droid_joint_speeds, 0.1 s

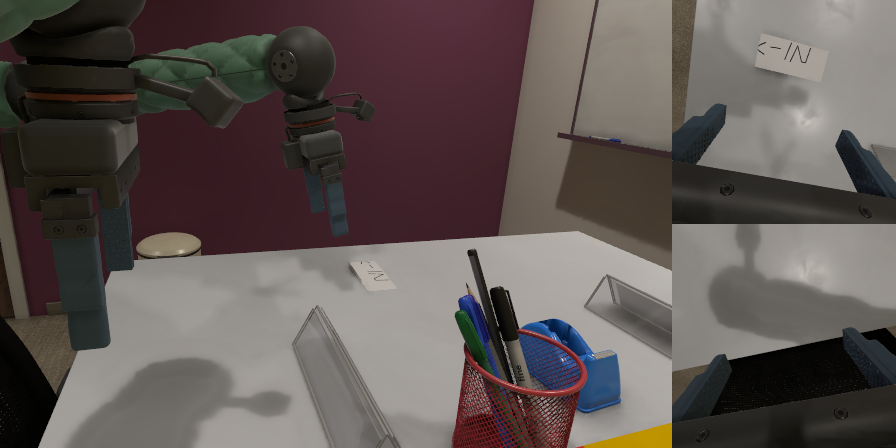R joints 95 43 -85 104 95 -97 62, 768 -164 143, 0 0 -100, 0 -100 0, 110. L joints 89 25 -80 69 78 -89 44, 1010 114 104, 20 -2 -98, 0 -100 2, 108. Torso joints 454. Camera 837 -503 295, 27 91 -31, 96 -28 4

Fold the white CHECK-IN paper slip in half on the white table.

[0.00, 0.00, 0.00, 0.00, 0.00, 0.00, 0.00, 0.00, 0.00, 0.02, -0.01, 0.07, -0.06, 0.02, 0.07, 0.02, 0.001]
